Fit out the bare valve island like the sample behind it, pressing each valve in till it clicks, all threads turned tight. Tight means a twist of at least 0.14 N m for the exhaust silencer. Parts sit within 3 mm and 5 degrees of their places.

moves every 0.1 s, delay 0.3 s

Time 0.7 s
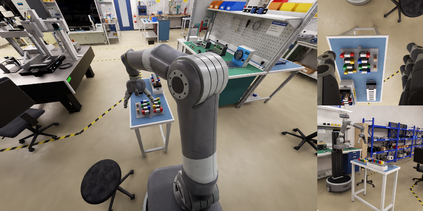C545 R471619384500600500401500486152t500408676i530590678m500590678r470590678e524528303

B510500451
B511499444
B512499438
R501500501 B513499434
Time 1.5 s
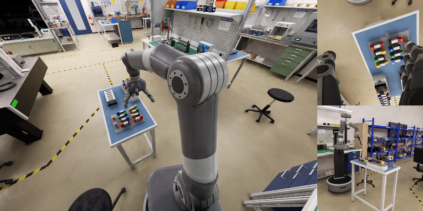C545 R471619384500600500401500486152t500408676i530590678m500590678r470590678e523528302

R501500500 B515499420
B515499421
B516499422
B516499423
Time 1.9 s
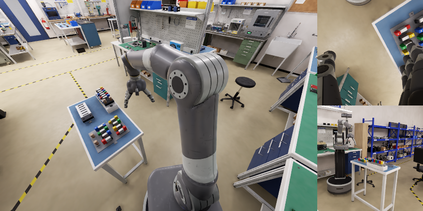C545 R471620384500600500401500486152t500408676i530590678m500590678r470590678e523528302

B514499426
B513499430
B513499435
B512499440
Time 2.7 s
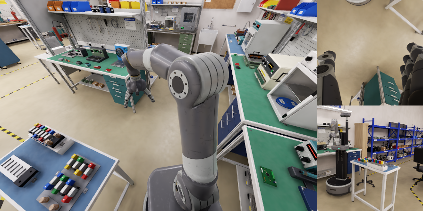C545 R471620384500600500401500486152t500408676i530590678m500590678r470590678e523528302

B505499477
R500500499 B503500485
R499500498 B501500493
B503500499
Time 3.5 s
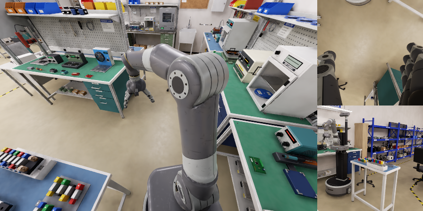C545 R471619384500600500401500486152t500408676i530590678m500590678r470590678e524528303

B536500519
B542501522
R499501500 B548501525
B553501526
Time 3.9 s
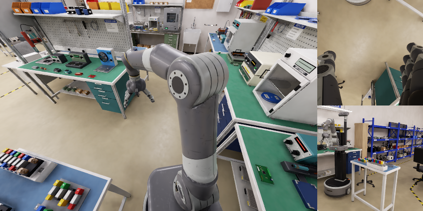C545 R471619384500600500401500486152t500408676i530590678m500590678r470590678e525528302

B557501527
B562502530
B565502532
B567502531
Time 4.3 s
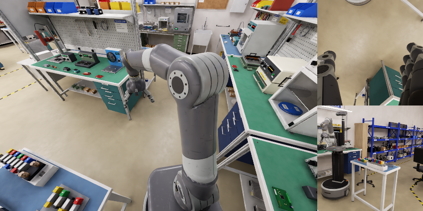C545 R471620383500600500401500486152t500408676i530590678m500590678r470590678e525528300

B568502532
B569502533
B570502533
B570502533
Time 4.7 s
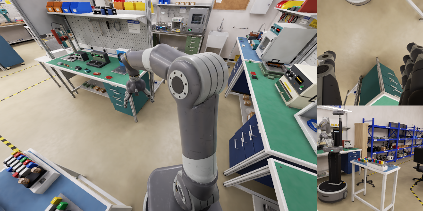C545 R471620383500600500401500486152t500408676i530590678m500590678r470590678e525528300

B568502532
B566502531
B563502530
B560502528
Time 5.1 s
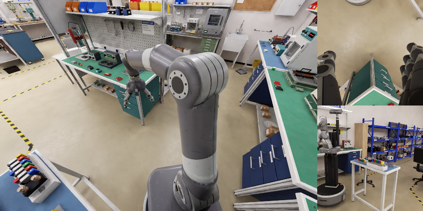C545 R471620383500600500401500486152t500408676i530590678m500590678r470590678e525528299

B556502525
B552502523
B547501520
B541501517
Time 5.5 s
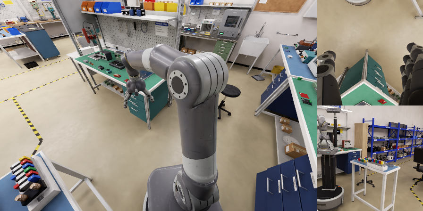C545 R471620383500600500401500486152t500408676i530590678m500590678r470590678e525528300

R501499500 B534501516
R501499499 B528501513
B521501509
B514501506
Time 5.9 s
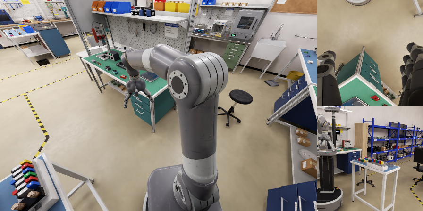C545 R471620383500600500401500486152t500408676i530590678m500590678r470590678e524528301

B507501503
B503501502
B503501506
B507501514
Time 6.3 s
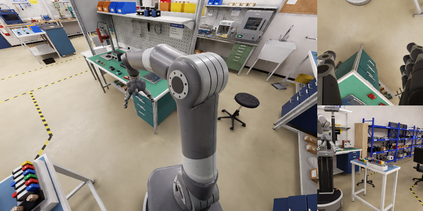C545 R471620383500600500401500486152t500408676i530590678m500590678r470590678e524528303

B512501521
B516501525
R499500500 B519501530
B523501536
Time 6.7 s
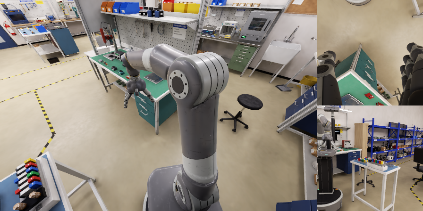C545 R471619384500600500401500486152t500408676i530590678m500590678r470590678e524528303

B526501542
B529502547
B533502553
R499500500 B536502556
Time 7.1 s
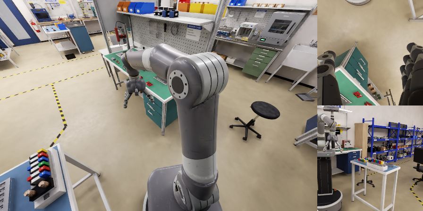C545 R471619383500600500401500486152t500408676i530590678m500590678r470590678e525528302

B537502561
B539503566
B542503570
R499500499 B544503572
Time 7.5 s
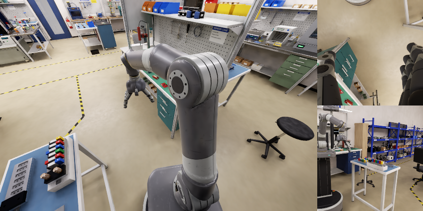C545 R470620383500600500401500486152t500408676i530590678m500590678r470590678e525528301

B545503576
B547504579
B548504580
B548504580
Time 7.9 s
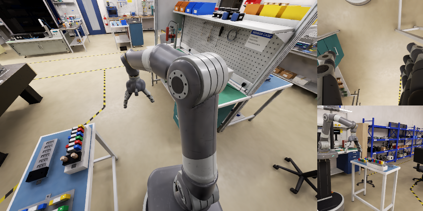C545 R470620383500600500401500486152t500408676i530590678m500590678r470590678e525528301

B548504580
B548504580
B548504579
B548504579
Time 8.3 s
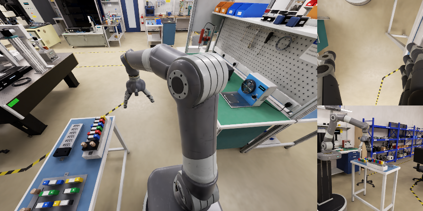C545 R470620383500600500401500486152t500408676i530590678m500590678r470590678e526528301

B547504577
B545504574
B543504571
B542504568
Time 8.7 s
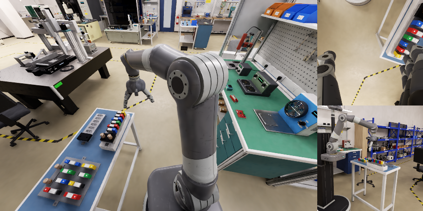C545 R470620383500600500401500486152t500408676i530590678m500590678r470590678e526528301

B540503563
B537503558
B534503554
R500499500 B532502549
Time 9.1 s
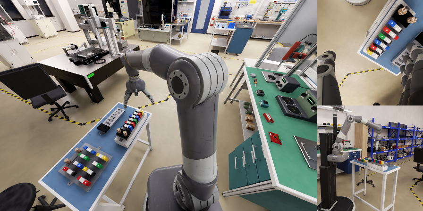C545 R470620383500600500401500486152t500408676i530590678m500590678r470590678e525528301

B529502543
B526502538
R501500499 B522501532
B518501525
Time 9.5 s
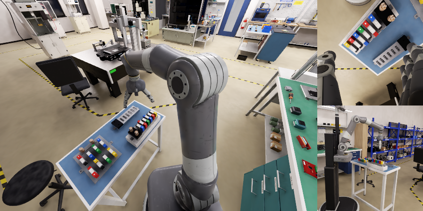C545 R470619383500600500401500486152t500408676i530590678m500590678r470590678e525528302

B515501521
B512501517
R501500500 B508501512
B503501506
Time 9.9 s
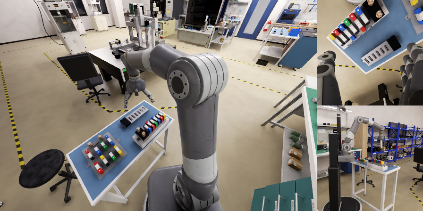C545 R471620383500600500401500486152t500408676i530590678m500590678r470590678e524528303

hold
R500499499
hold
hold
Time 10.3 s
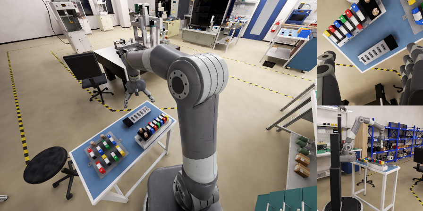C545 R471620383500600500401500486152t500408676i530590678m500590678r470590678e524528303

hold
hold
hold
hold
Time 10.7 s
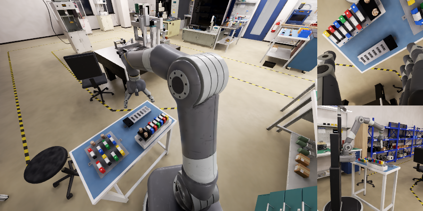C545 R471620383500600500401500486152t500408676i530590678m500590678r470590678e524528303

B500500500
Ri500506497r500506497
Ri500517492r500517492
Ri500522488r500522488
Ri500522487r500522487
Ri500518488r500518488
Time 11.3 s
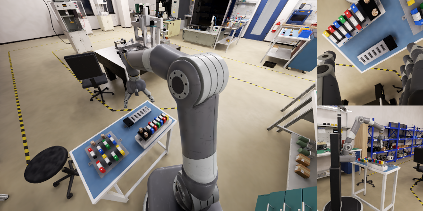C545 R471619383500600500401500486152t500408676i530591678m500590678r470591678e524528303

Ri500514489r500514489
hold
hold
R496502493t500504500m500496500
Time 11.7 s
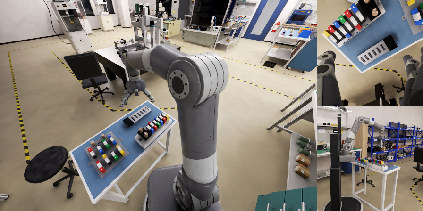C545 R471619383500600500401500486152t500407676i530616664m500590678r470616664e524528303

R490504484500499500500t500512500m500488500
R482506472500495500500
R476509462500492500500t500510499m500490499
R472511455500491500500t500508499m500490499
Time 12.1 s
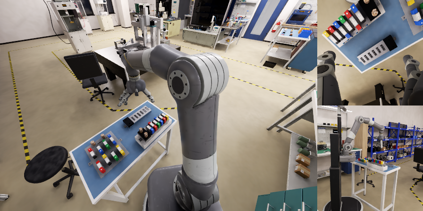C545 R470620382500600500401500486152t500408676i530624657m500589678r470624657e524527303

R470512451500490500500t500507500m500489500
R470512451500489500500t500507500m500488500
R471511453500489500500t500507500m500495500
R475509460499491500500t500507500m500495500
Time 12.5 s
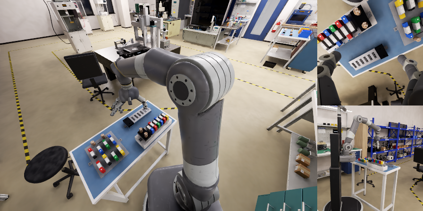C545 R460624367500600500403500476130t500421676i530625657m500574678r470625657e523525296

R480508467499493501500t500508500m500496500
R485506476t500508500
R491504484500499500500t500508501i500497502m500482500r500497502
R495502492t500499500i500500501m500499500r500500501
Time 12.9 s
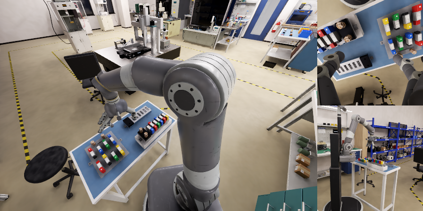C545 R447629346501600500408501461112t500429676i530625657m500565678r470625657e521524291

Rt500501499m500502500
Rt500502500m500499500
Rt500503500m500503500
R499500500t500504500m500496500
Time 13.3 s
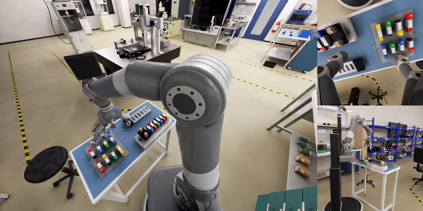C545 R443631338500600501409501458094t500436677i530623658m500553678r470623658e520524290

R492504500500499500500t500511500m500490500
R484509501500497500500t500512500m500488500
R472515502500493500500m500488500
R462520502500487500500t500507500m500488500
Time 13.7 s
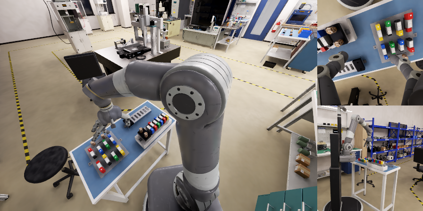C545 R442631338500600500409500458097t500437676i530624657m500557678r470624657e520524290

R454525502500482501500t500508500m500488500
R449528502500479501500t500511500m500488500
R447528502500477501500t500512500m500490500
R447528502500476501500t500512500m500494500
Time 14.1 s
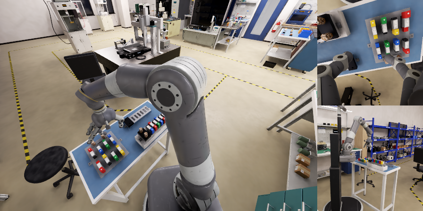C545 R430637339501600500415501448072t500448676i530624657m500543678r470624657e511529299

R447529503500477501500t500512500m500496500
R448530503501477501500t500511497i500498502m500483495r500498502
R451532502501478501500t500504499i500501500m500499500r500501500
R456532502500481501500t500503500
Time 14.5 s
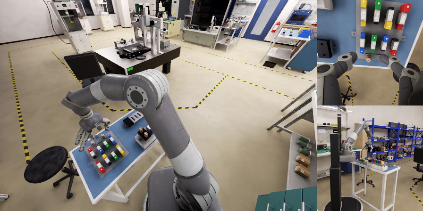C545 R407650340501600499437500422048t500460677i530624657m500531678r470624657e494543312

R466531502500488502500
R476529502501495502500
R487524501
R495518500
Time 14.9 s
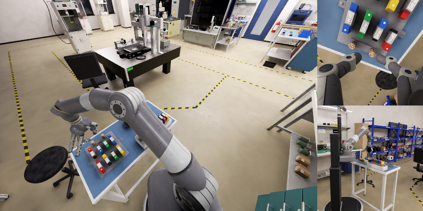C545 R386664341501600499466499406034t500468675i530625657m500526677r470625657e475563318

R500509501
hold
hold
hold
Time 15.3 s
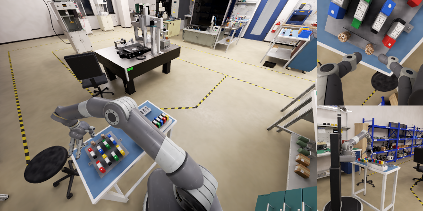C545 R379675342500600499470500405036t500469676i530624658m500529678r470624658e469572319

R500504500
R499509500
R499514500
R500517500
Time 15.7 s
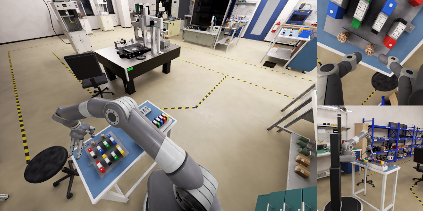C545 R379675342500600500470500405036t500469676i530624658m500529678r470624658e469572319

R501516500
R500511500
R500506500
hold
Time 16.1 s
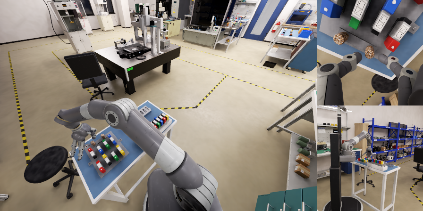C545 R379681342500600500470500405036t500469676i530624658m500529678r470624658e468575319

hold
hold
R500500500t500506500m500495500
R500501500
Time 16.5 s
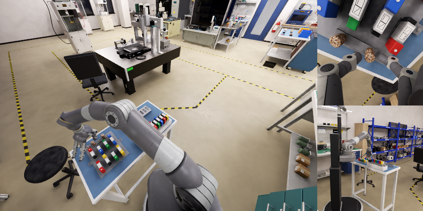C545 R378685342500600500470500405036t500469676i530624658m500529678r470624658e467577320

Rm500495500
R500501500t500506500m500495500
R500501500t500505500m500495500
Rt500506500m500495500
Rt500503499i500501499m500495499r500501499
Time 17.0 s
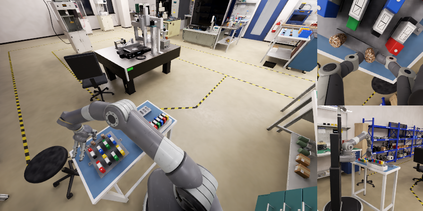C545 R378685342500600500470500405026t500474676i530624658m500524678r470624658e467577320

R501499500t500509496i500498502m500486494r500498502
R501496500t500515494i500494505m500476490r500494505
R500492500t500517493i500491507m500473488r500491507
R500486500i500491507r500491507
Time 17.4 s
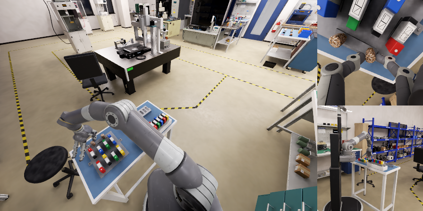C545 R378685342500600500470500405021t500477676i530623658m500522679r470623658e467577320

R503480502500499500500i500492506r500492506
R515474510500498500500i500492505r500492505
R529472520500495500500i500492505r500492505
R541479529500490499500i500493505r500493505
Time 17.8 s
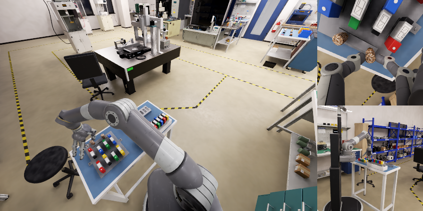C545 R379681342500600500470500405019t500479675i530614666m500520678r470614666e468575319

R548488534500485499500i500492505r500492505
R551495536499483500500i500495503r500495503
R552497537499483500500i500500499r500500499
R552499537500483499500i500500499r500501499
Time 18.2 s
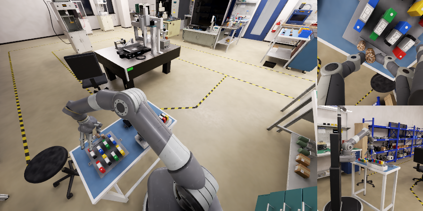C545 R393671352500600501482500402019t500479675i530606671m500520678r470606671e477565323

R551500536500483499500i500498501r500498501
R550502535500484499500i500495503r500495502
R549502534500486500500i500494503
R542505529500491500500i500497501r500497501
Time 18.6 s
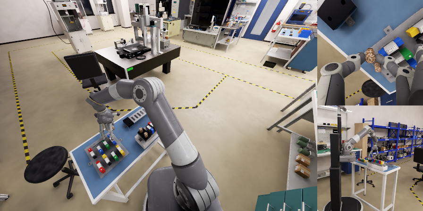C545 R416670368500600500509500400019t500479675i530602673m500520678r470603673e494557330

R533507523500496499500r500496502
R520510514i500498500
R510512508
R505508503500500500500
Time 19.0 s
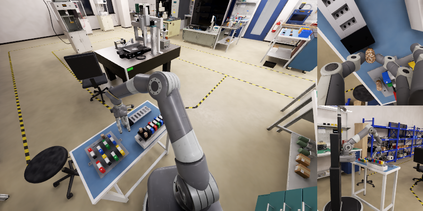C545 R436671382500600500527500404019t500479675i530597676m500520678r470598675e508555336

hold
hold
hold
R499502501
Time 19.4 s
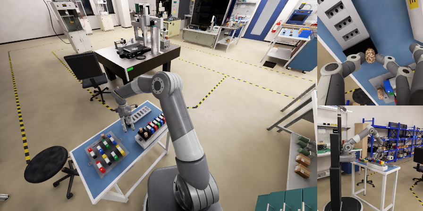C545 R441675385500600500527500404019t500479675i530595676m500520678r470594677e512556338

R499505502
R500506501
R500506500
R500504500
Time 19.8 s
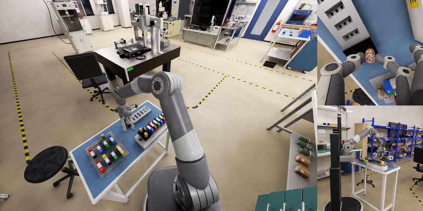C545 R440676385500600500527500404019t500479675i530595676m500520678r470594677e511556338

hold
hold
R500502499500508500500
R500502499500519500500
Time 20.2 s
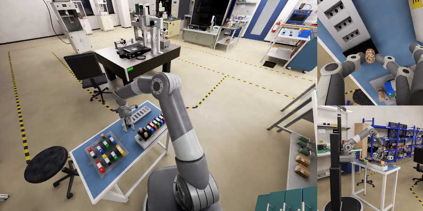C545 R440678386500600500527500404018t500478675i530595676m500520678r470594677e511557339

R500502499500534500500
R500502499500547500500
R500502499500552500500
R500502499500553500500
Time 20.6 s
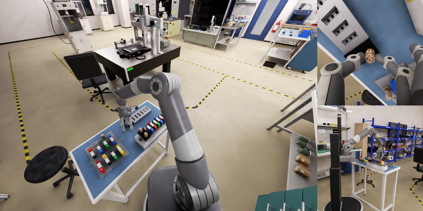C545 R440678386500600500514500401018t500478675i530595676m500520678r470594677e510557339

R500502499500553500500
R500502499500553500500
R500502499500553500500
R500503499499553500500
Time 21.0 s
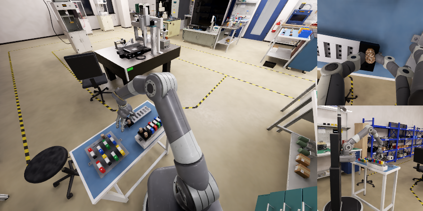C545 R440678386500600500434500425018t500478675i530595676m500520677r470594677e506555335

R500503499499553500500
R500502499500553500500
R500502499500553500500
R500503499500553500500
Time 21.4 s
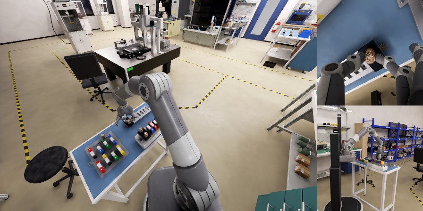C545 R440678386500600500400500497018t500478675i530595676m500520677r470594677e501553331

R500503499500553500500
R500502498500553500500
R500503498500553500500
R500503499499552500500
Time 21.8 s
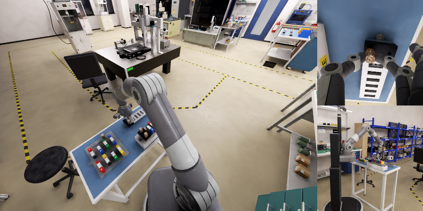C545 R440678386500600500429499571018t500478675i530595676m500520677r470594677e495552326

R500503499499552500500
R500503499500553500500
R500503498500554500500
R500503499499553500500
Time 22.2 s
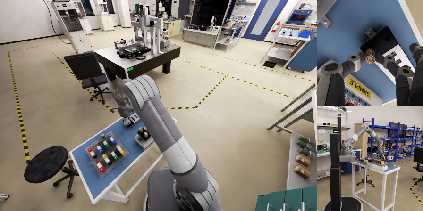C545 R440678386500600500502500600018t500478675i530595676m500520677r470594677e489552321

R500503499499553500500
R500503499500553500500
R500503499500553499500
R500503499500553500500
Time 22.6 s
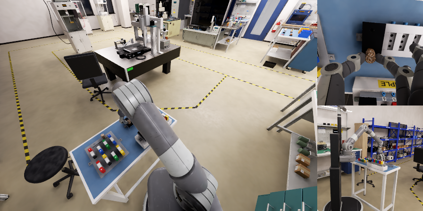C545 R440678386500600500574500567018t500478675i530595676m500520677r470594677e483553316

R500503499500553500500
R500503499499553500500
R500503499499553500500
R500503499500553500500
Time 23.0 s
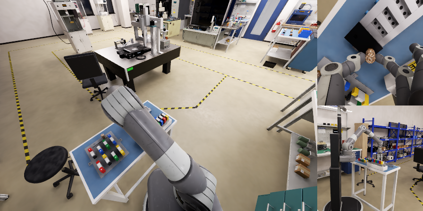C545 R440678386500600501600500492018t500478675i530595676m500520677r470594677e476555310

R500503499500553500500
R500503499500551500500
R500503499500543500500
R500503499500534500500
